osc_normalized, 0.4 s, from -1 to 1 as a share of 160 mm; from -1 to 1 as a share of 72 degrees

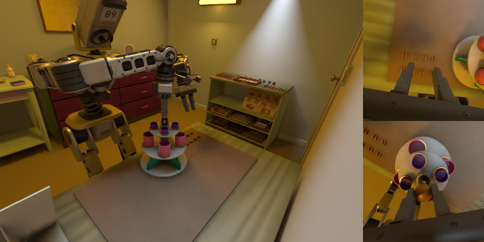R 460 18 262, 0 -1 -100, 66 -75 0, 29. L 428 249 192, 42 -7 -91, -15 -99 0, 35. Base. Camera 883 -454 547, -52 72 -46, 79 61 6

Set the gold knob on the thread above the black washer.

[0.004, 0.001, -0.065, 0.007, 0.000, 0.001, 0.55, 0.000, 0.000, 0.000, 0.000, 0.000, 0.000, 0.37, 0.000, 0.000, 0.000]
